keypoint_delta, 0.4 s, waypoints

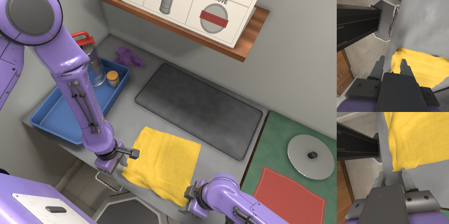R 88 720 27, -34 94 -7, 40 21 89, 46. L -143 720 129, 13 95 -28, 39 21 90, 46. Base. Camera 798, 4 89 45, 100 -4 0

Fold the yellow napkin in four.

R482479590585528512574501520 L546481537463497571473525564 B500500500
